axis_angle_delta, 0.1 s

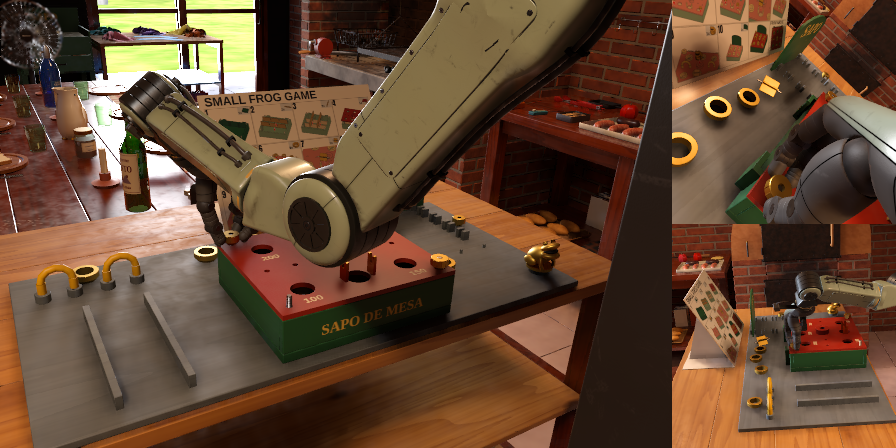R 632 208 114, 0 -1 -100, 41 -91 1, 20, tips 18 35 149, 31 73 150, 8 74 150, -14 51 67. Base. Camera -285 308 522, 88 -27 -39, -28 -96 3

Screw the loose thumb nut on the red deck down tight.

position: 0.0 -0.1 0.0; rotation: 0.00 0.00 1.00 13.5; gripper: 2.1; thumb: 0.0 -0.1 0.0; index: 0.0 0.1 0.0; middle: 0.0 0.1 0.0; ring: 0.0 0.0 0.0
